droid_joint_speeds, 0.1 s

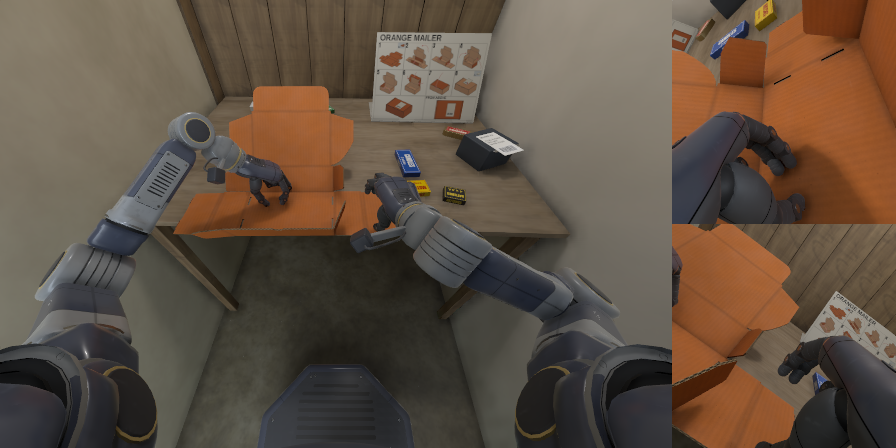R joints 43 61 -76 135 15 -88 61, 457 -86 86, 48 14 -87, 86 12 50, 67, tips 15 5 124, 23 88 125, 7 88 125, -10 40 66, -21 39 59. L joints 41 72 -60 75 88 -85 -42, 551 169 17, 0 0 -100, -35 94 0, 25, tips 16 -27 124, 24 -66 125, 6 -67 125, -9 -41 65, -21 -40 59. Torso joints 366. Base. Head 0 50. Camera 108 -1 443, 64 0 -76, 0 -100 0

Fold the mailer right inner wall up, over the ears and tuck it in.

[0.23, -0.29, -0.81, 0.21, -1.16, -0.39, 0.45, 0.30, 0.000, 0.000, 0.000, 0.000, 0.000, 0.000, 0.000, 0.000, 0.000, 0.000, 0.000, 0.000, 0.000, 0.000, 0.000, -0.01, 0.01, 0.00, -0.01, 0.00, -0.01, 0.00, 0.71, 0.000, 0.000, 0.000, 0.000, 0.000, 0.000, 0.000, 0.000, 0.000, 0.000, 0.000, 0.000, 0.000, 0.000, 0.000, -0.005, 0.000, 0.000, 0.00, 0.00, 0.00]
